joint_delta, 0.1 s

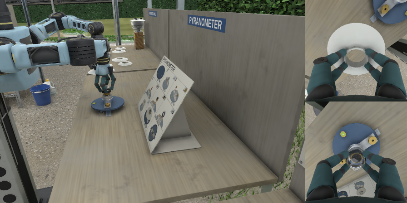R joints 92 15 -96 95 -88 84 -148, 425 16 107, -1 0 -100, 67 74 0, 29, tips 19 -23 130, 19 22 130, -19 23 130, -19 -24 130. L joints 122 60 -119 117 -77 82 -87, 423 241 166, 0 0 -100, -76 -65 0, 40, tips 20 28 130, 19 -28 131, -19 -28 131, -19 28 131. Torso joints 722. Base. Camera 369 -1072 498, 25 88 -41, 96 -28 -3

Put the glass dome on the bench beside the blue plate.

R527525524519527530495485t499517494i501472488m501471488r501529488 L500500500500500500500485t499475491i496538483m496538482r496462483
